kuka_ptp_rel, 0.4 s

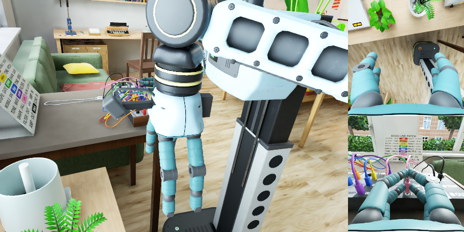R joints -43 37 30 59 -7 73 137, 268 -581 85, 99 17 3, 17 -99 3, 0, tips 19 0 130, 19 8 132, -19 13 131, -19 -7 130. L joints 90 88 -78 122 -83 100 -55, 367 362 291, 0 0 -100, 0 -100 0, 112, tips 19 66 131, 19 -66 131, -19 -66 131, -19 66 131. Torso joints 759. Base. Camera 453 622 525, -28 -85 -46, -96 27 8

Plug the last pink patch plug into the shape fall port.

R: PTP_REL {A1 2.56, A2 0.27, A3 -1.55, A4 -3.50, A5 -0.44, A6 1.50, A7 -0.56}
R: SET_thumb({thumb_x -0.4, thumb_y -0.4, thumb_z 1.0})
L: PTP_REL {A1 0.02, A2 -0.29, A3 0.02, A4 -0.08, A5 -0.01, A6 0.11, A7 0.21}
